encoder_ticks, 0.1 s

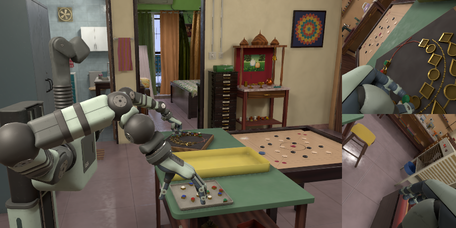R joints 163 61 42 105 70 -12 -51, 479 -361 235, 0 0 -100, 100 0 0, 81, tips 13 -10 103, 18 89 104, 3 90 105, -11 90 102. L joints 141 58 -36 53 -24 -35 -33, 439 703 67, 1 -1 -100, -97 -25 -1, 5, tips 13 -27 104, 13 -51 105, 5 -38 52, -9 -36 47. Torso joints 621. Base. Camera 487 -1018 595, -5 97 -23, 100 5 -1
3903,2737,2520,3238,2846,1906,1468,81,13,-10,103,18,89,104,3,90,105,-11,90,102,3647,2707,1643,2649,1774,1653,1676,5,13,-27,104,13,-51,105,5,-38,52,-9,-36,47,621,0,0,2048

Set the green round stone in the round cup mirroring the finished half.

3903,2737,2520,3238,2846,1906,1468,81,13,-10,103,18,89,104,3,90,105,-11,90,102,3632,2714,1652,2650,1773,1665,1672,0,14,-35,102,14,-44,103,5,-38,52,-9,-36,47,621,0,0,2048
